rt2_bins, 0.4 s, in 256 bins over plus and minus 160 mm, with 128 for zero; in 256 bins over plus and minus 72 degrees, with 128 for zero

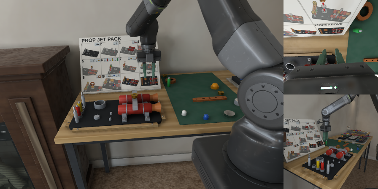R 606 183 903, 0 0 -100, -2 -100 0, 29. Camera -235 312 1229, 89 -9 -45, -13 -99 -4

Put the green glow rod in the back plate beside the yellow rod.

0 158 61 124 128 128 130 187
